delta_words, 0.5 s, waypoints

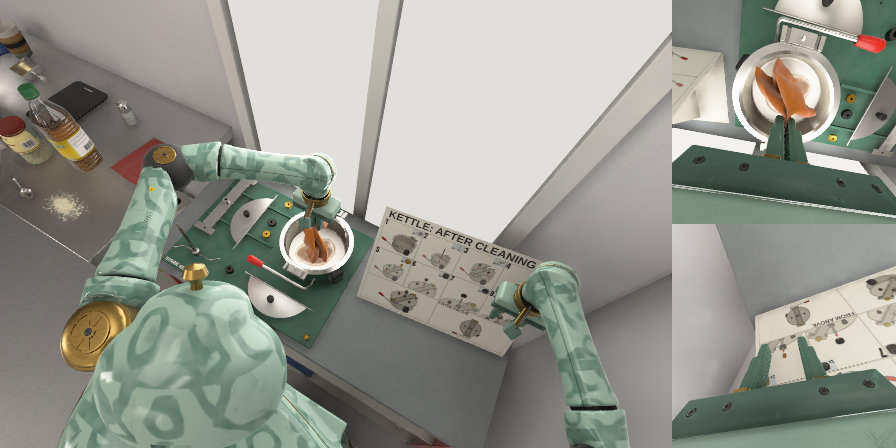R 412 790 238, 2 100 1, -87 1 49, 38. L -30 783 486, 0 100 0, -87 0 49, 3. Base. Camera 966, 2 85 53, 100 -2 0

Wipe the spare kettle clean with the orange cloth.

R right 0 L left 1 down 14 close 3
